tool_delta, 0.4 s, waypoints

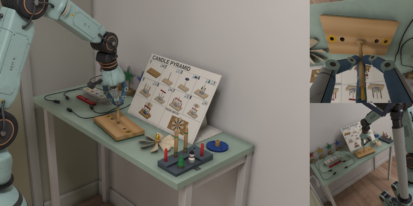R -129 610 1504, 16 97 18, -13 -16 98, 5, tips 0 -11 147, 10 5 147, -8 4 146. Base. Camera 724, 1 38 93, 100 -2 0

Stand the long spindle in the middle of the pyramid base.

R501499506500500500495t501510495i490490494m507495495
